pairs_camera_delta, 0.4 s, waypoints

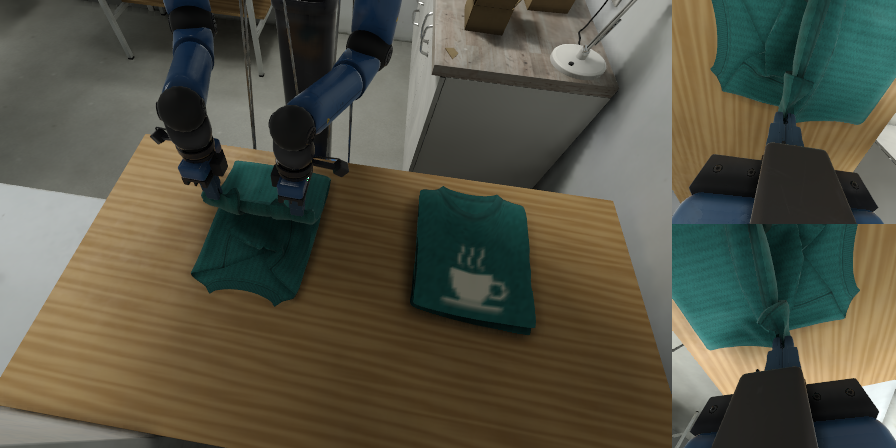R -274 -72 782, -5 56 83, -19 81 -55, 4. L -84 -35 768, -5 56 83, 18 -81 56, 5. Base. Camera 787, 3 -51 -86

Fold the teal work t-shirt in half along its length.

R: position x=-6 y=+37 z=+12 rotation rx=+2.7 ry=+0.4 rz=-0.1 grip=-3 | L: position x=-6 y=+37 z=+12 rotation rx=+2.8 ry=+0.8 rz=-0.4 grip=-5 | base forward=+0 left=+0 turn_left=+0.0
